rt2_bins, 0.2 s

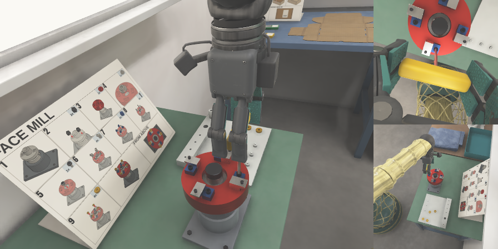R 696 135 266, 0 1 -100, -16 -99 -1, 83. Base. Camera 658 434 522, 30 -73 -61, -95 -28 -14

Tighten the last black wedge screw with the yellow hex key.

0 128 128 128 128 128 42 90 128 128 128
